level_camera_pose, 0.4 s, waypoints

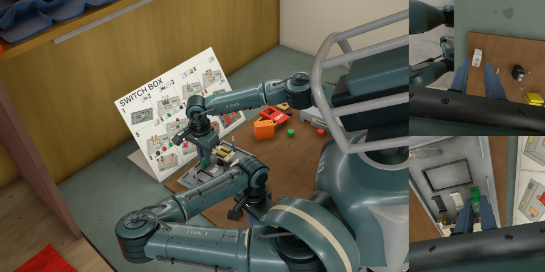R -106 907 956, 0 100 1, -75 0 66, 12. L 32 891 663, 0 100 0, -60 0 80, 25. Base. Camera 957, -8 64 76, 99 12 0
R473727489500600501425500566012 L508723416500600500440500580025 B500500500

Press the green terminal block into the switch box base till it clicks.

R474728490500600501425500566007 L508730416500600500440500580025
